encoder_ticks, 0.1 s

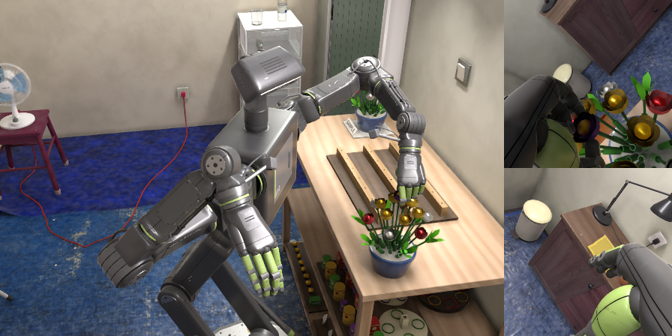R joints 92 112 -33 129 -82 113 -132, 200 -461 433, -1 0 -100, 82 -57 0, 96, tips 15 -12 123, 21 106 124, 4 106 125, -13 107 122, -28 104 102. L joints 116 52 -114 114 118 -47 -26, 416 121 255, 1 1 -100, -23 97 1, 13, tips 18 -26 106, 18 -64 108, 7 -44 68, -10 -41 61, -21 -40 56. Torso joints 449. Base. Camera 472 -1177 1149, -31 79 -53, 93 36 -2
3095,3326,1675,3511,1115,3332,541,96,15,-12,123,21,106,124,4,106,125,-13,107,122,-28,104,102,3368,2644,753,3345,3391,1513,1748,13,18,-26,106,18,-64,108,7,-44,68,-10,-41,61,-21,-40,56,449,0,0,2048

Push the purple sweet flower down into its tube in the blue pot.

3094,3326,1675,3511,1114,3332,542,96,15,-12,123,21,106,124,4,106,125,-13,107,122,-28,104,102,3358,2642,735,3349,3379,1534,1743,11,17,-28,105,18,-64,107,7,-43,68,-11,-41,61,-21,-40,55,449,0,0,2048
